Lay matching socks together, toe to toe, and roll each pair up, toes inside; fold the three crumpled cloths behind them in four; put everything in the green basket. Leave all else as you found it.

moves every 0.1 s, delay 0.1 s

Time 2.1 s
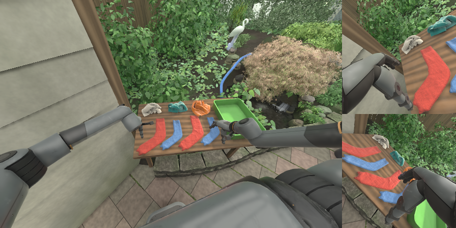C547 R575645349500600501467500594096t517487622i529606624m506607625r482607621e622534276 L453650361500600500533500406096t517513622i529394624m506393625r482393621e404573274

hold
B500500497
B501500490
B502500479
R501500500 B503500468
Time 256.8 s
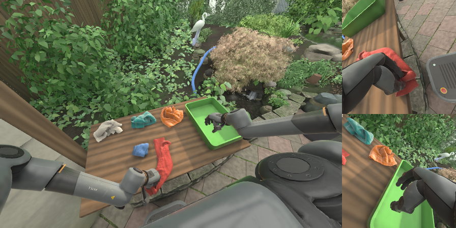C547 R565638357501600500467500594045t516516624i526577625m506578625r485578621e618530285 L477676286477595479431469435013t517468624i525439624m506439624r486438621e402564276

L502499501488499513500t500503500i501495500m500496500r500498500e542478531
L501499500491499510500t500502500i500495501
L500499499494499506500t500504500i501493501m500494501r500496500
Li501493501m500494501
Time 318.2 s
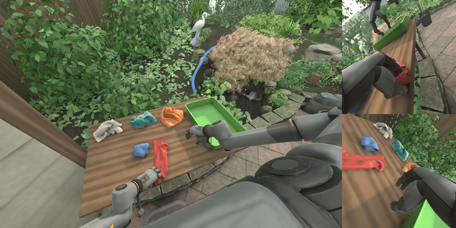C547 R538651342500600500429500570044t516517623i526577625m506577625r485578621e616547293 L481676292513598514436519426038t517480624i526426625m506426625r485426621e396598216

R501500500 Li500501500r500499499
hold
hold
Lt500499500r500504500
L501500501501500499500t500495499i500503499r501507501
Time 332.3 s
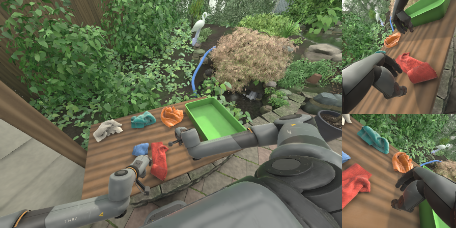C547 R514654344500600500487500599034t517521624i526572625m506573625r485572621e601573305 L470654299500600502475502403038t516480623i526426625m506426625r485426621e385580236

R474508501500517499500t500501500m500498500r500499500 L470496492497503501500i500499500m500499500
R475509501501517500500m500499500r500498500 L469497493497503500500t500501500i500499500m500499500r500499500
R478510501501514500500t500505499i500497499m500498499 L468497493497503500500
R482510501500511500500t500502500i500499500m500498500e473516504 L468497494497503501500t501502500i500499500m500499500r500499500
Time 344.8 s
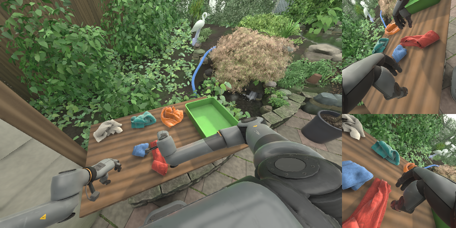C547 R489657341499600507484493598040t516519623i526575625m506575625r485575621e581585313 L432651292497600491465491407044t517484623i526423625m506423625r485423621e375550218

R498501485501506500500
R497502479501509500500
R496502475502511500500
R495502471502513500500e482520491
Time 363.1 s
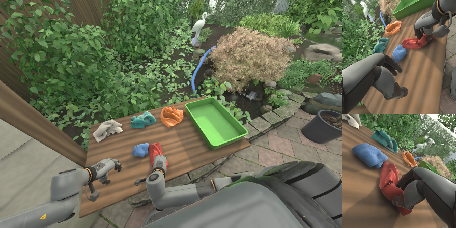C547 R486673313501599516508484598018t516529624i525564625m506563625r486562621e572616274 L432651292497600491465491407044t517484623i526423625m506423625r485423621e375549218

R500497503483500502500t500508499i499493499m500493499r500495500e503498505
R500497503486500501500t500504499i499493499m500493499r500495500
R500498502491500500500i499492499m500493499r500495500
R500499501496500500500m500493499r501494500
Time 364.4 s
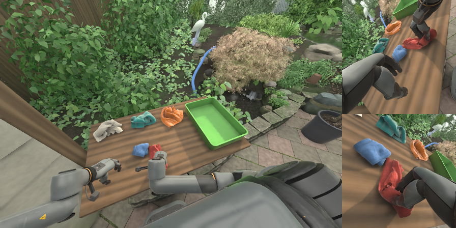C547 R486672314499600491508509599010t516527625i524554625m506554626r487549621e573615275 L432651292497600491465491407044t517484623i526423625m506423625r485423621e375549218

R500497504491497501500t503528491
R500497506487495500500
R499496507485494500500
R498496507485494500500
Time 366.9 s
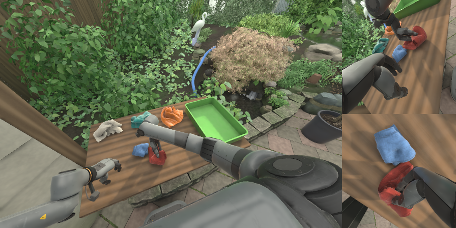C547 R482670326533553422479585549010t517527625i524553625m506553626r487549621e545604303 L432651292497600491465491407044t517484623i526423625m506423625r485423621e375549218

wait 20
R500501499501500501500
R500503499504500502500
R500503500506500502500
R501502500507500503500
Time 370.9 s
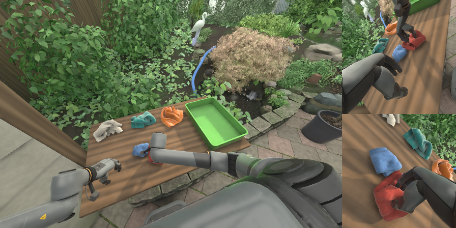C547 R480671330510597477462525589034t516521623i526572625m506572625r485572621e570610290 L432651292497600491465491407044t517484623i526423625m506423625r485423621e375549218

R501500498512500506500
R502500497513500506500
R502499497514500506500
R501498497514500507500
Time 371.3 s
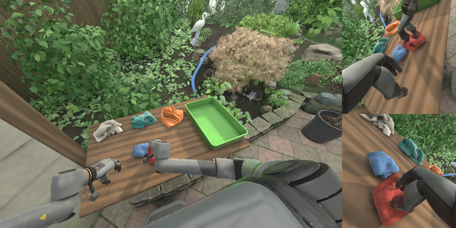C547 R480671330502600496461505592036t517520624i526573625m506573625r485573621e576611284 L432651292497600491465491407044t517484623i526423625m506423625r485423621e375549218

R501499497513500506500
R501500498510500504500
R500500499505500502500
R500500500502500501500
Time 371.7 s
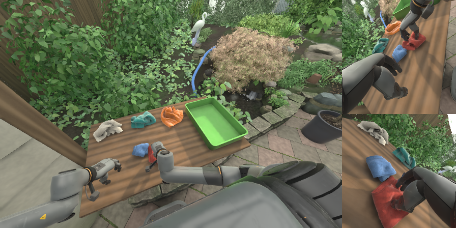C547 R480670330494599514461484591036t517520624i526573625m506573625r485573621e579612279 L432651292497600491465491407044t517484623i526423625m506423625r485423621e375549218

Rt499500500e501499503
hold
hold
hold
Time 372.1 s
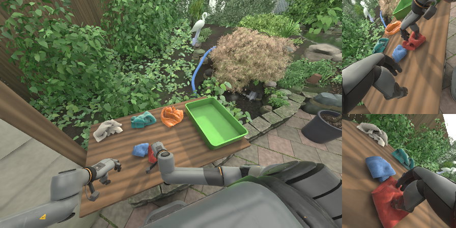C547 R480670330493598516461482590036t517520624i526573625m506573625r485573621e580612279 L432650292497600491465491407044t517484623i526423625m506423625r485423621e375549218

R500496500500501500500m500501500
R500492500500502500500i500501500r500501500
R500489499500503500500t501500500
R500488498500503500500t501499500
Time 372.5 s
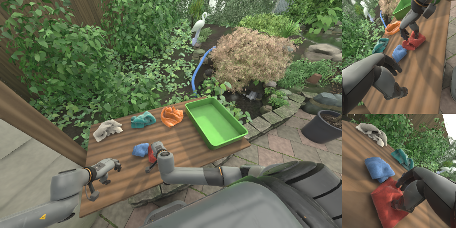C547 R480668330493598516462483591036t516520624i526573625m506573625r485573621e580612279 L432650292497600491465491407044t517484623i526423625m506423625r485423621e375549218

R500489498500503500500
R500493498500504500500t500498500i500502500m500502500r500502500
R499496495500507500500
R499499492499511500500t500498500i500502500m500502500r500502500
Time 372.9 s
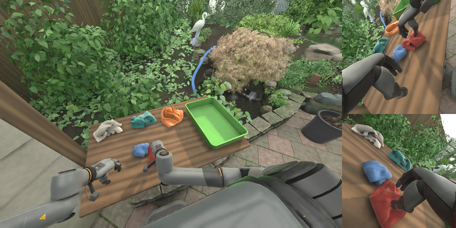C547 R480664329494598516467482593038t517519624i526574625m506574625r485575621e579613277 L432650292497600491465491407044t517484623i526423625m506423625r485423621e375549218

R499501488499515499500t500498500i500502500m500502500r500502500
R498500485499517499500t500498500m500502500e480510485
R498501483499518500500t500497500i500502500m500503500r500502500e479509485
R498501485500517500500
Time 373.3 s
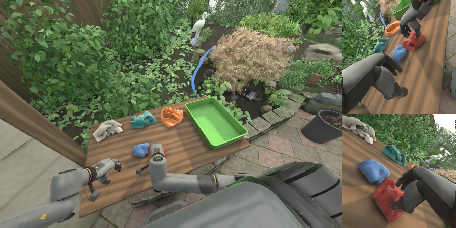C547 R480664324498599516487484598043t517517624i526577625m506577625r485577621e572616271 L432650292497600491465491407044t517484623i526423625m506423625r485423621e375549218

R498501488500513499500t500497500i500503500m500503500r500503500
R499502491499509499500
R499504495500505500500
R500505498502501500500
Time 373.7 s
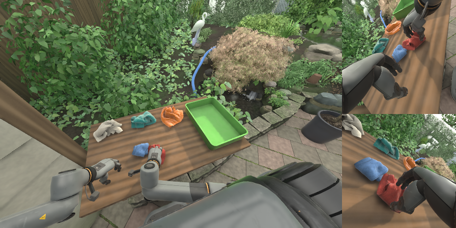C547 R479664319501599515507485599049t517514624i526579625m506580625r484580621e565619266 L432650292497600491465491407044t517484623i526423625m506423625r485423621e375549218

R500507498503500500500
R500510498504500500500
R500511498506500500500
R500512499507499499500
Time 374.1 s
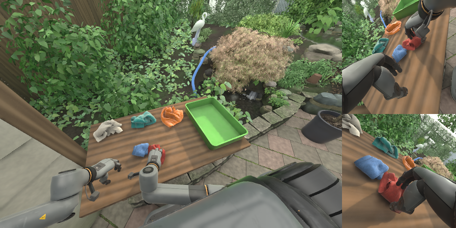C547 R479667318502598520508480598049t517514624i527580625m506580625r484580621e564619265 L432650292497600491465491407044t517484623i526423625m506423625r485423621e375549218

R500512499506499499500
R500511499505500500500
R500510499505500500500
R500508499504500500500
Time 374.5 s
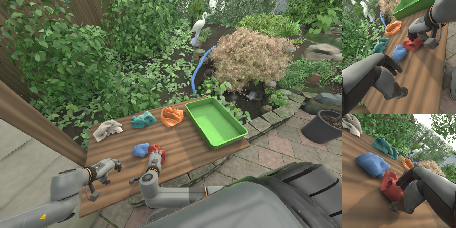C547 R479672317502596529508471595050t517514624i527580625m506580625r484580621e564619265 L432650292497600491465491407044t517484623i526423625m506423625r485423621e375549218

hold
R501502500
hold
hold
R500501501502500499500t500502500i500498500m500497500r500498500
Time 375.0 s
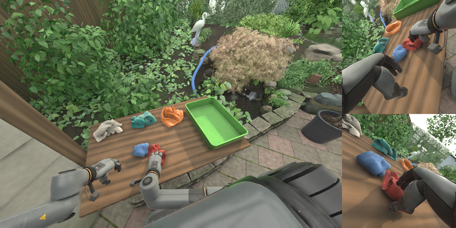C547 R479674317502595532508468594050t517514624i527580625m506581625r484580621e564620265 L432650292497600491465491407044t517484623i526423625m506423625r485423621e375549218

R500501502504501499500t500505500m500499500r501494500
R501501502505501500500t501510499i500495500m500497499
R501501503506500500500t500505500m500495500r500497500
R501502503507500499500t500503500i500495500m500495500r500497500
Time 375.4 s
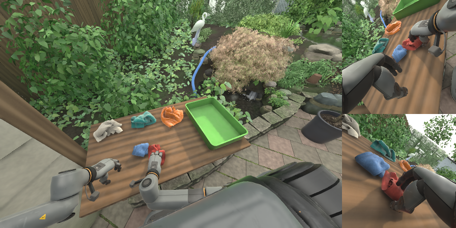C547 R479674318503593537508463592044t517518624i526579625m506579625r485576621e563620265 L432650292497600491465491407044t517484623i526423625m506423625r485423621e375549218

R501501503507500499500t499502500i500495500m500495500r500495500
R500501503505500500500t500503500i500495500m500495500
R500501503504500500500t500504500i500495500m500495500r500495500
R500500503501500500500i500495500m500495500
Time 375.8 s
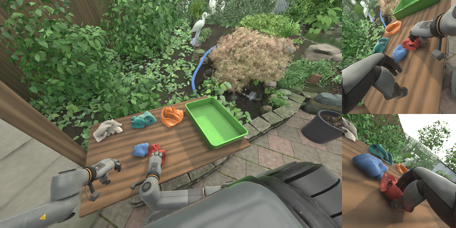C547 R479674320504589546507454588034t517522624i526573625m506573624r485571621e562620266 L432650292497600491465491407044t517484623i526423625m506423625r485423621e375549218

R501500503498500500500t500504499i500497499m500499499r500496500
R501499503494500500500t501512497i499493499m500497499r500496500
R501498502492500500500t502518495i499490498m500495499r500496500e504499503
R500497503490500501500m500495499
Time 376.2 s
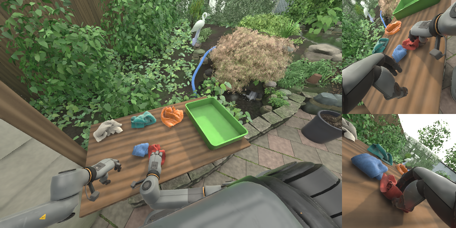C547 R479674321504590544507456589025t517527623i525568624m506569624r486567621e562619267 L432650292497600491465491407044t517484623i526423625m506423625r485423621e375549218

R500497503488500501500t501511497m500496499r500498500
R500497502486500501500i499493498m500496499r500497500
R500497503485500501500t501507498
R500497503485500501500t501507498m500496499r500497500
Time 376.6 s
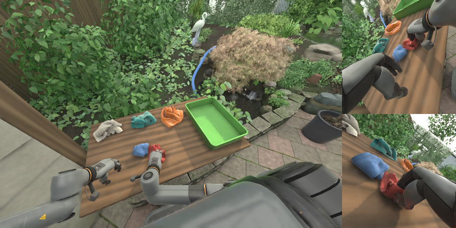C547 R479673321502596528508472596009t518538620i525564624m506565623r486563621e564619267 L432650292497600491465491407044t517484623i526423625m506423625r485423621e375549218

R500497503484500501500t501508498
R500497503484500501500i499493499m500497500
R500498503485500501500t501509497i499493498r500499500
R501498502488500501500i499492498m500496500r500498500
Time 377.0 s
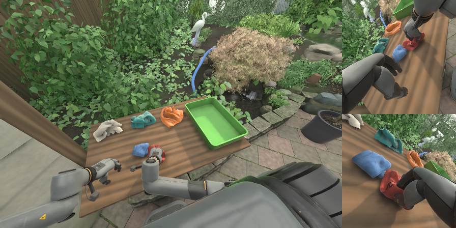C547 R479672322501600505508495600008t517538621i525562623m506563623r486561621e563619267 L432650292497600491465491407044t517484623i526423625m506423625r485423621e375549218

R501498502491500501500t501510497m500495499
R500500501
Ri499492498r500499500
Rt501512496m500496499r500498500
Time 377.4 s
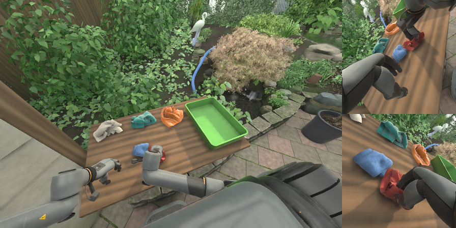C547 R479671322499600491508509599007t517538622i525561624m506562624r486559621e562619267 L432650292497600491465491407044t517484623i526423625m506423625r485423621e375549218

Ri499492498
Rm500495499
Rt502513496i499491498r500499500
Ri499491497
Rm500495498r500499500
R500500500499500500500t502514495i499490497m500494498r500498500
R500500501496499500500e501499505
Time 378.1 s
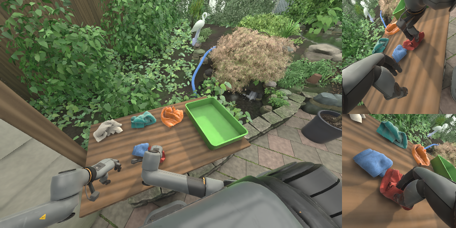C547 R479671322499600491508509599007t517537622i525560624m506561624r487557621e562619267 L432650292497600491465491407044t517484623i526423625m506423625r485423621e375549218

R500499503493498501500
R501498506489497501500t502515495
R500497507486496500500
R500497507484496500500r500499500
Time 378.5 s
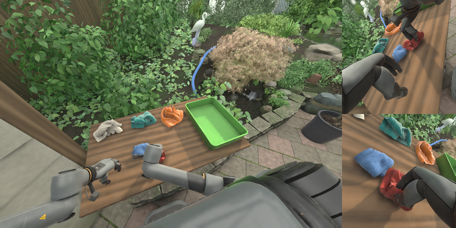C547 R480670324499598479505521598006t517537623i525559624m506560624r487555621e561619270 L432650292497600491465491407044t517484623i526423625m506423625r485423621e375549218

R500497508484496500500
R500498508484495500500t502516494i499490497m500494498
R499498508484495500500e491494521
R499499508484495499500e494491528
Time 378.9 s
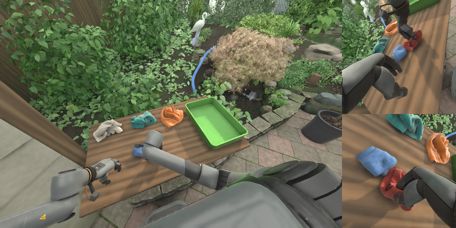C547 R480669326501590456499544590006t517537623i525559624m506559624r487555621e557618275 L432650292497600491465491407044t517484623i526423625m506423625r485423621e375549218

R500500509485495499500r500499500e492490527
R500501510485495499500e487491522
R499501510485495499500e486489523
R498502510486494498500e487486528
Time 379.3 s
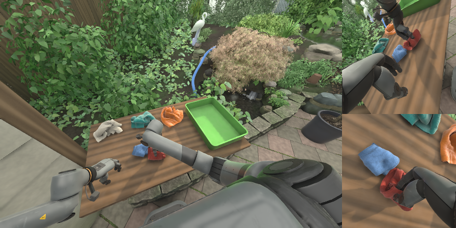C547 R479669329506577437493564577006t517536623i525559625m506559624r487554621e553614286 L432651292497600491465491407044t517484623i526423625m506423625r485423621e375549218

R498503511486494498500e485484527
R499503511487494498500e483483525
R499503510488495498500t501517494e483481524
R499503509490496498500e483482521
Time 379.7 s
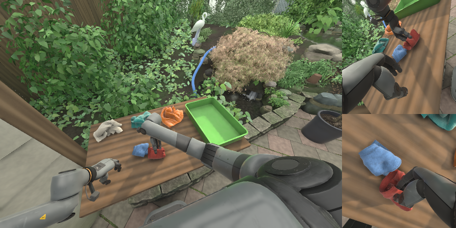C547 R479670333515562423489578561006t517536623i525559624m506559624r487554621e546608297 L432651292497600491465491407044t517484623i526423625m506423625r485423621e375549218

R499502507492496498500e483484517
R499501504495497499500e488490510
R500500502
Ri499490496
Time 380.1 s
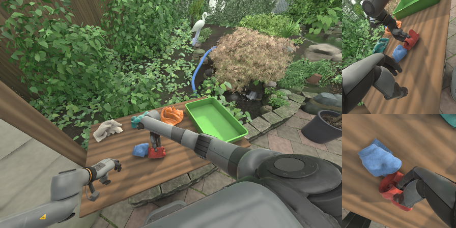C547 R479670335520553418488585552006t517536623i525559624m506559624r487554621e540601305 L432651292497600491465491407044t517484623i526423625m506423625r485423621e375549218

hold
hold
hold
hold
hold
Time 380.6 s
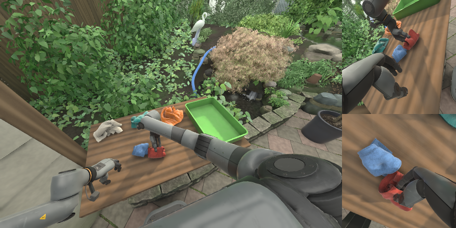C547 R479670335520553418488585552006t517536623i525558624m506559624r487554621e539601305 L432651292497600491465491407044t517484623i526423625m506423625r485423621e375549218

hold
hold
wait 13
R500501501503500501500
R500502502506500501500
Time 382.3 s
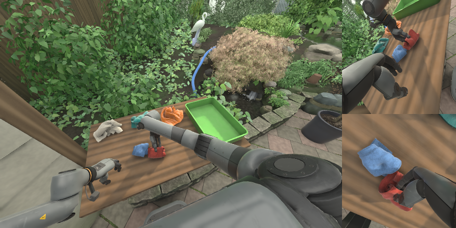C547 R479670335520554418488584552006t517536623i525558624m506559624r487554621e539601305 L432651292497600491465491407044t517484623i526423625m506423625r485423621e375549218

R500503502508500502500
R500503502510500503500
R500501502510500503500t501513496i499493498m500496499r500501500
R500499502510500502500t500503499i500499500m500501500r500505500
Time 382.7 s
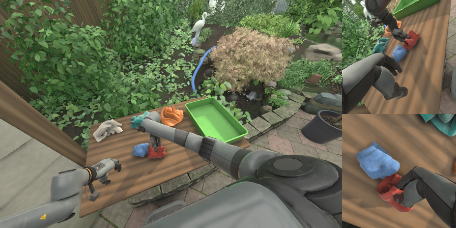C547 R478671337518565426485576563006t517536623i525558624m506559624r487554621e544603303 L432651292497600491465491407044t517484623i526423625m506423625r485423621e375549218

R499498502511500502500t500496500i500503500m500503500r499508500
R499497503511500503500m500502500
R500497502511500503500t500492500i501506500m500506500r499508500
R500497502511500503500t499495500i500503500m500503500r500503500
